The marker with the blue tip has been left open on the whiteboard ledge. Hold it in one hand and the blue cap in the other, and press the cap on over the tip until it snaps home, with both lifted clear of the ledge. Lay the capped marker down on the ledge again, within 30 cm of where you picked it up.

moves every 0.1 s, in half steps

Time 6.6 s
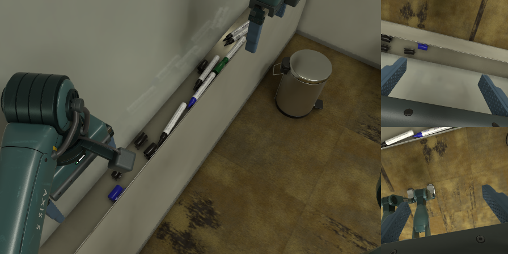C557 R540625386499600501554500584110e613585370 L463636308500600500446500416110e463596234

R500500500500500500460 L500500500500500500460
R496508501498510500460 L500506502502490498460
R490520503496526501460 L503516504503476496460
R483534506496536501460 L505530507503466496460
R475546507496538503460 L505540509503462494460
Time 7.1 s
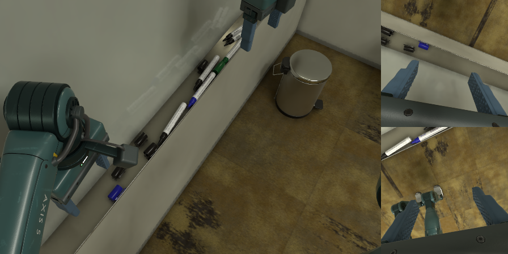C557 R537630387499600498569502572078e611585370 L464640309502600502462503408072e462598234

R471554508496538503460 L506544513503460494460
R471556510496538503460 L506544513505460493463
R471554510496540503462 L506546513505462495500
R473554508496540503500 L504546512505462493500
R471554508496538503500 L504546514503462494500
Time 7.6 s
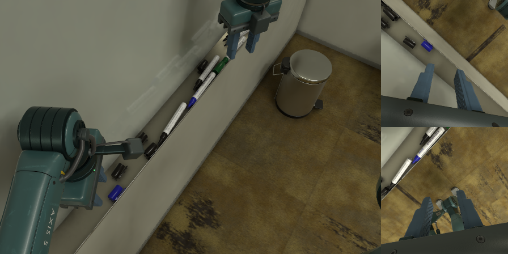C557 R530644389495600495590506543033e605586372 L465652313507599508497508400031e461605233

R471556508496538503500 L504546514503462494500
R473556510496538503500 L504544516505462495500
R473554510496538503500e473514508 L504544514505462495500
R471554510496538503500e473518508 L502544514505462493500
R471556510496540503500 L500546514503462494500
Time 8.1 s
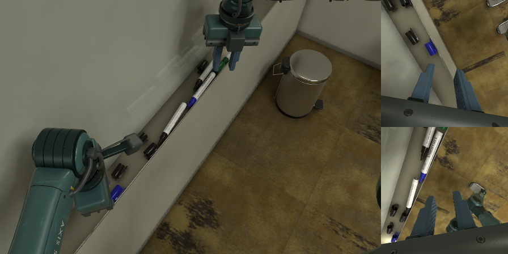C557 R522659391492599494599509509026e598589374 L466664316508599514532511406031e460611233

R471554508496540503500 L498544516503462494500
R471554508496538503500e464502501 L500544516505462493500
R473554510496538503500e460500499 L498544516505462495500
R473554510496538503500 L496544517505462495500
R473556510496538503500 L496544519505462493500
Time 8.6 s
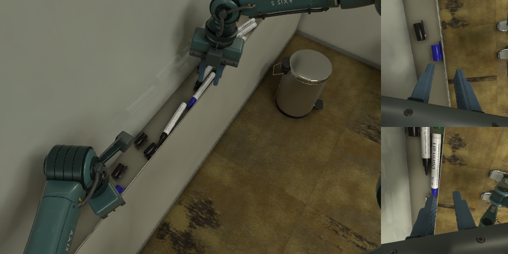C557 R515672393488599493597510477026e588591374 L466675320507598520560512421031e460618234

R473556510496538503500 L494544519505462493500
R477548507496538503500 L494538517503462494500
R481536507496538503500 L494528513503462496500
R488522504496530503500 L495516509503472496500
L498506502502486498500
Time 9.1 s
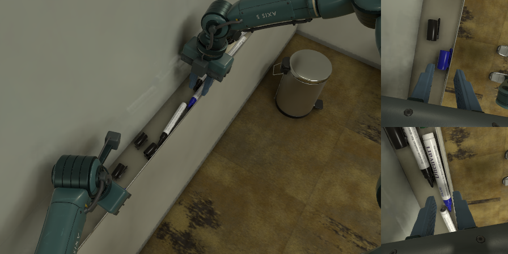C557 R510683395484599494583510446026e581595374 L464684324505597526583510445031e461623235

hold
L500498500
hold
R500502500 L503506504
R504508499 L505518507
R504516499502500500500 L505526509
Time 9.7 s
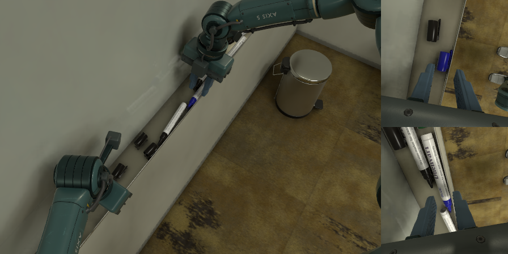C557 R510684395484598494583510446026e581595374 L465685325505597525583510446031e462623236

R500524498 L503530510
R496528499e484506498 L503528508502502500500
R496528499e477500495 L503526508
R498522498e479498495 L501520506
R498514500e485498496 L501516504
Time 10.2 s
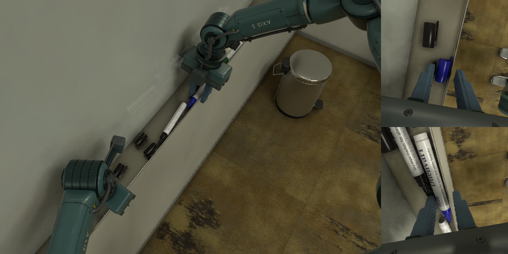C557 R509691395484599494583510446026e577596374 L466692327505596526583510445031e463627238

Re492496497 L500508502
hold
L500502500
R500504500
R500502500500500500497 L500502500500500500497
hold
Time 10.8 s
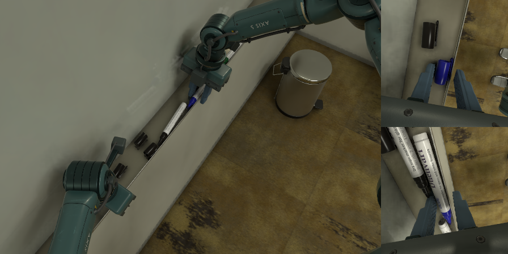C557 R509691395484599495583511446024e576595373 L466693327505596526583511445028e463628238

R500500500500500500497 L500500500498500500497
hold
R500498500498500500497 L502500500500500500497
hold
R500500500500500500497 L500500500500500500497
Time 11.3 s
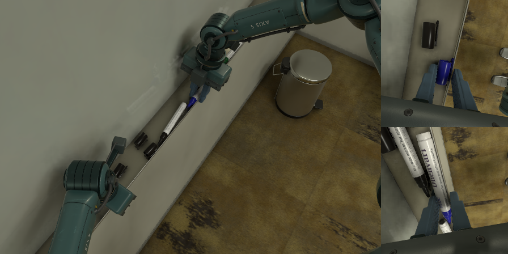C557 R509691395484598494583511446018e576596373 L466693327504596526583511445023e463627238

hold
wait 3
R500498500 L500498500
R500496500 L500494500
R500494500 L502490500
R500492500 L502488500500500500500
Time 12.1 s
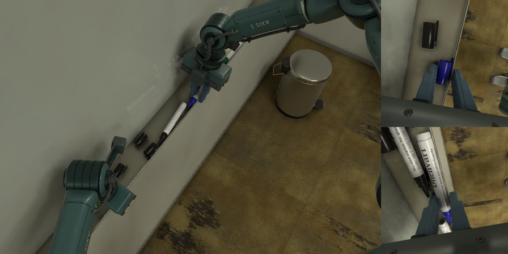C557 R509691395484599494583510446017e576595373 L466693327504597526583511445023e463627238

R500490500 L502486498
R502488500
L502494498
R502494500500500500497 L502500498500500500497
hold
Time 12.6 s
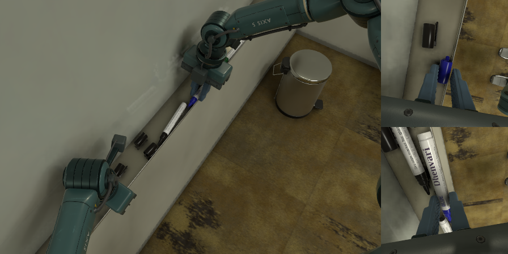C557 R509689395483598494583511446016e577594373 L466690327505596526583511445020e463626237

L500502500500500500497
R500496500 L500500500
R502492498 L500496500
R502488498 L500490500
R502484498 L500484500
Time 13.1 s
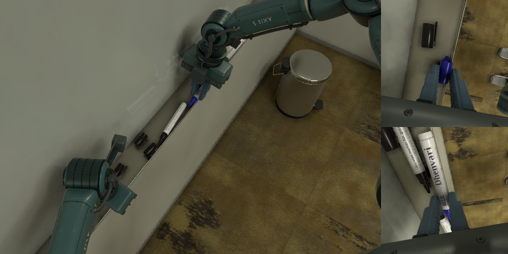C557 R509688395483598494583511446014e577594373 L466690327505597526583510445017e463626237

R500480500500500500497 L500476500
R498474502 L498474500
R498476502 L498476500
hold
R500498500
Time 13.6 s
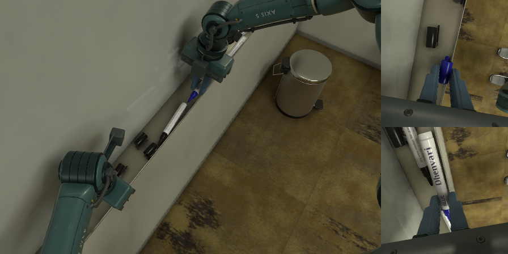C557 R509683395483598494583511446014e579591373 L466684327505596526583511445017e462623237

hold
hold
hold
R493492495502500502493 L501494510508500513491
R488486487505500505493 L503488520518500526491
R479480481505498507493 L508484529522500531491
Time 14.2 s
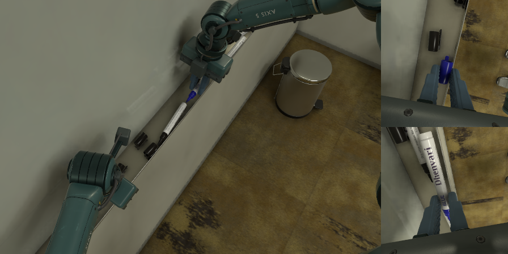C557 R508681393482598496583513446013e579590372 L466683329496595531581521446016e462622237

R474480475505500505500 L513488535520498532500
R468482470503500506500 L518490542520498532500
R467486468503500506500 L518490542521500534500
R467488468505500507500 L520492542523500533500
R467490468505500507500 L517494540520500532500
